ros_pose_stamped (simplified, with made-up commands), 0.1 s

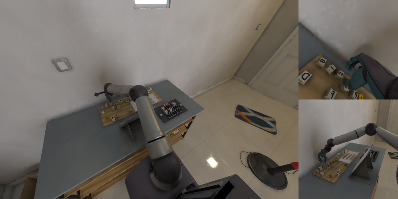R 809 89 836, 0 0 -100, 100 8 0, 30, tips 15 24 124, 24 69 125, 6 70 125, -10 40 66, -22 39 59. Base. Head -31 44. Camera 14 112 1518, 61 -37 -70, -51 -86 0
pose: {position: {x: 0.8094, y: 0.0891, z: 0.8356}, orientation: {x: 0.678, y: 0.735, z: 0.000, w: 0.001}}
gripper: {position: 0.0302}
thumb: {thumb_x: 0.0147, thumb_y: 0.0240, thumb_z: 0.1241}
index: {index_x: 0.0239, index_y: 0.0690, index_z: 0.1254}
middle: {middle_x: 0.0064, middle_y: 0.0696, middle_z: 0.1253}
ring: {ring_x: -0.0097, ring_y: 0.0402, ring_z: 0.0660}
little: {little_x: -0.0216, little_y: 0.0391, little_z: 0.0591}
base: {forward: 0.0000, left: 0.0000, turn_left: 0.000}
head: {pan: -0.537, tilt: 0.776}

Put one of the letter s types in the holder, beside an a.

pose: {position: {x: 0.8103, y: 0.0890, z: 0.8311}, orientation: {x: 0.678, y: 0.735, z: 0.000, w: 0.001}}
gripper: {position: 0.0307}
thumb: {thumb_x: 0.0148, thumb_y: 0.0239, thumb_z: 0.1241}
index: {index_x: 0.0239, index_y: 0.0700, index_z: 0.1254}
middle: {middle_x: 0.0064, middle_y: 0.0706, middle_z: 0.1253}
ring: {ring_x: -0.0097, ring_y: 0.0404, ring_z: 0.0660}
little: {little_x: -0.0215, little_y: 0.0391, little_z: 0.0583}
base: {forward: 0.0002, left: 0.0000, turn_left: 0.000}
